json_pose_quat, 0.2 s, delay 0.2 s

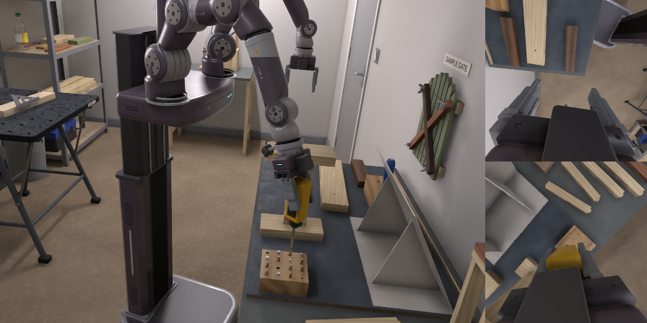R 513 -345 1083, 35 -14 -93, -38 -93 0, 46. L 335 354 1194, 0 1 -100, -98 -17 0, 94. Base. Camera 657 -1226 1572, -30 86 -41, 94 35 6
{"right": {"position": [0.513, -0.345, 1.083], "rotation": [0.035, 0.963, -0.190, 0.190], "gripper": 0.046}, "left": {"position": [0.335, 0.354, 1.194], "rotation": [0.005, -0.766, 0.643, 0.003], "gripper": 0.094}, "base": [0.000, 0.000, 0.000]}

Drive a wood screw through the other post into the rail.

{"right": {"position": [0.513, -0.347, 1.068], "gripper": 0.036}, "left": {"position": [0.335, 0.353, 1.194]}, "base": [0.000, 0.000, 0.001]}
